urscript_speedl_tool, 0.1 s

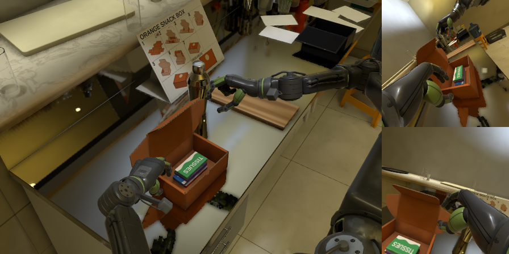R 67 672 851, -69 72 -6, -63 -56 54, 36, tips 15 21 124, 24 73 125, 7 72 125, -10 40 66, -21 39 59. L -85 768 624, 19 91 38, -28 42 -86, 36, tips 15 -21 124, 24 -72 125, 6 -73 125, -10 -40 66, -22 -39 60. Base. Camera 911, -1 67 74, 100 1 0

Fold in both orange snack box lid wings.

speedl(in_tool([-0.118, 0.009, -0.038, 0.41, 0.52, 0.19]), a=5) # right
rq_move(159) # right
set_thumb([0.000, 0.000, 0.000]) # right
set_index([0.000, 0.000, 0.000]) # right
set_middle([0.000, 0.000, 0.000]) # right
set_ring([0.000, 0.000, 0.000]) # right
set_little([0.000, 0.000, 0.000]) # right
speedl(in_tool([-0.036, 0.016, -0.046, 0.09, 0.39, -0.60]), a=5) # left
rq_move(157) # left
set_thumb([0.000, 0.000, 0.000]) # left
set_index([0.000, 0.000, 0.000]) # left
set_middle([0.000, 0.000, 0.000]) # left
set_ring([0.000, 0.000, 0.000]) # left
set_little([0.000, 0.000, 0.000]) # left
set_base([0.000, 0.000, 0.00])
